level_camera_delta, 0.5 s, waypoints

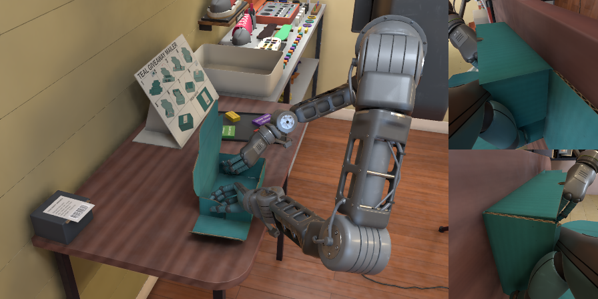R 4 867 1269, -78 57 25, -25 8 -96, 29, tips 15 23 124, 21 67 125, 4 66 125, -13 63 122. L -38 865 1055, -88 46 12, -16 -6 -99, 0, tips 11 -39 124, 20 -52 125, 4 -52 124, -13 -52 122. Base. Camera 1741, -1 54 84, 100 2 0

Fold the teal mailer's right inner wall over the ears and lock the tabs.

R503500500502499501502t500502500i501505500m500503500r500506501 L497506497500500501500t507476490i500513495m500505497r501504498 B500500500
